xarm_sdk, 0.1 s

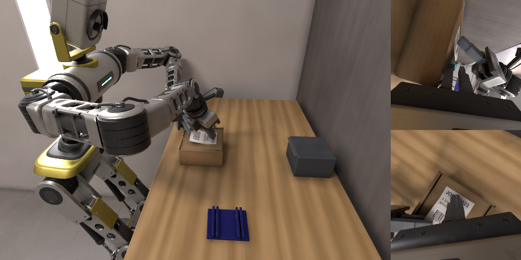R 451 -10 75, 34 34 -88, 71 -70 0, 0. L 379 12 78, 47 -87 -16, 8 -14 99, 13. Base. Camera 491 -750 533, -11 85 -51, 99 12 -2
right.set_servo_cartesian([451.5, -10.2, 75.4, 179.9, -28.5, 45.4])
right.set_gripper_position(0)
left.set_servo_cartesian([378.5, 12.4, 78.0, 99.0, 0.2, 28.2])
left.set_gripper_position(101)
base.move(0.0, 0.0, 0.0)

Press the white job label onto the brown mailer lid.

right.set_servo_cartesian([451.6, -10.0, 71.3, 180.0, -28.2, 45.4])
left.set_servo_cartesian([378.9, 12.6, 83.0, 99.0, 0.2, 28.3])
left.set_gripper_position(106)
